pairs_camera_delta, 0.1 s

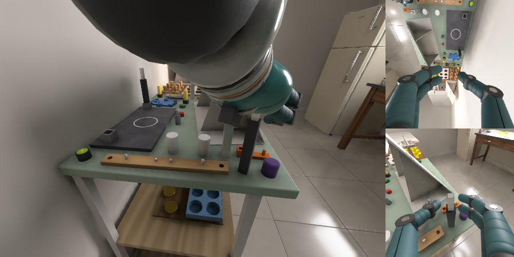R 110 -34 248, 51 12 85, 81 25 -52, 32, tips 0 -25 146, 12 24 147, -12 24 147. L -143 -427 178, 5 60 80, -99 -6 11, 28, tips 0 23 145, 12 -22 147, -12 -22 147. Base. Head -18 28. Camera 238, 0 -88 -47

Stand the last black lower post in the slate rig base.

R: position x=+1 y=+22 z=+11 rotation rx=+0.0 ry=+0.2 rz=+0.1 grip=-1 thumb thumb_x=+0 thumb_y=+0 thumb_z=+0 index index_x=+0 index_y=+0 index_z=+0 middle middle_x=+0 middle_y=+0 middle_z=+0 | L: position x=+0 y=+0 z=+0 grip=-1 thumb thumb_x=+0 thumb_y=+0 thumb_z=+0 index index_x=+0 index_y=+0 index_z=+0 middle middle_x=+0 middle_y=+0 middle_z=+0
